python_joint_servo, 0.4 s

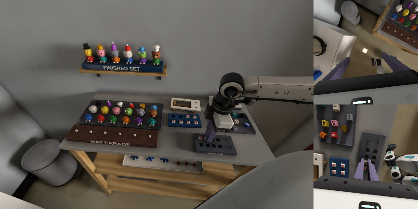R joints 98 88 -113 125 -98 78 -19, 324 -388 38, 0 0 -100, -83 55 0, 13. L joints 128 42 -114 76 -64 100 -150, 508 302 312, 0 0 -100, 0 -100 0, 128. Torso joints 321. Base. Head -29 42. Camera 143 -40 517, 65 -36 -67, -48 -88 0
right.servo_j([1.718, 1.534, -1.972, 2.176, -1.714, 1.361, -0.330])
right.gripper.move(0.013)
left.servo_j([2.239, 0.734, -1.985, 1.326, -1.118, 1.745, -2.611])
left.gripper.move(0.128)
torso.move(0.321)
base.move(0.000, 0.000, 0.000)
head.move(-0.500, 0.736)

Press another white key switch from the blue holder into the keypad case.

right.servo_j([1.743, 1.546, -1.935, 2.186, -1.681, 1.412, -0.338])
left.servo_j([2.238, 0.735, -1.985, 1.328, -1.119, 1.743, -2.610])
